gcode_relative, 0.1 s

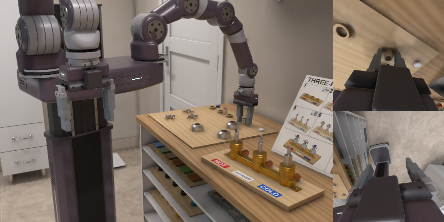R 358 -206 260, 0 0 -100, 0 -100 0, 94. L 158 627 27, 0 -1 -100, 100 4 0, 38. Base. Camera 1013 -526 491, -74 61 -29, 64 77 -1

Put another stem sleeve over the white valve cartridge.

T2 G91 G1 X0.0 Y0.0 Z0.0 A-0.1 B0.0 C-0.2 S38.4
